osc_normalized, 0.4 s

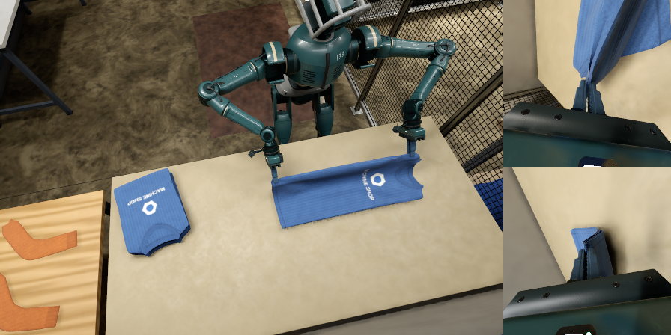R 515 -302 920, 69 0 -72, -72 -1 -69, 3. L 515 323 920, 69 1 -72, -72 -1 -69, 5. Base. Camera 977 -443 2015, -44 4 -90, 19 98 -5

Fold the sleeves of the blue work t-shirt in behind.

[-0.162, 0.000, -0.194, 0.000, 0.000, 0.000, 0.98, -0.160, 0.000, -0.198, 0.000, -0.001, 0.006, 1.00, 0.000, 0.000, 0.000]
